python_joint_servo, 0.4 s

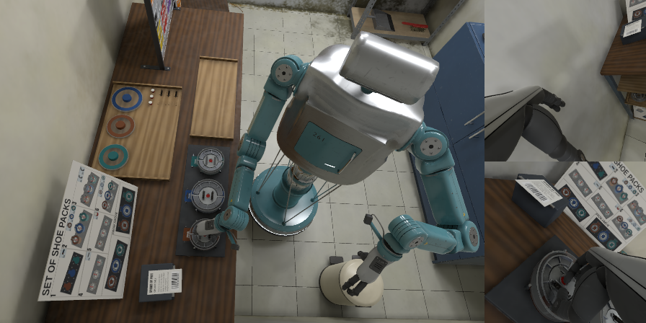R joints 37 1 -23 67 -18 -92 77, 552 -211 34, -5 7 -100, 50 -86 -9, 5, tips 18 33 106, 18 61 108, 7 45 63. L joints 49 53 -35 129 47 -97 51, 445 251 270, 0 0 -100, -100 0 0, 96, tips 15 12 123, 21 -106 124, 4 -106 125. Torso joints 409. Base. Camera 724 -82 1176, -40 -14 -90, -52 85 9
right.servo_j([0.651, 0.019, -0.394, 1.176, -0.316, -1.614, 1.348])
right.gripper.move(0.005)
right.move_thumb(0.018, 0.033, 0.106)
right.move_index(0.018, 0.061, 0.108)
right.move_middle(0.007, 0.045, 0.063)
left.servo_j([0.850, 0.919, -0.611, 2.258, 0.822, -1.695, 0.894])
left.gripper.move(0.096)
left.move_thumb(0.015, 0.012, 0.123)
left.move_index(0.021, -0.106, 0.124)
left.move_middle(0.004, -0.106, 0.125)
torso.move(0.409)
base.move(0.000, 0.000, 0.000)

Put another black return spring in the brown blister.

right.servo_j([0.550, 0.142, -0.336, 1.485, -0.280, -1.748, 1.230])
right.move_index(0.018, 0.062, 0.108)
right.move_middle(0.006, 0.043, 0.072)
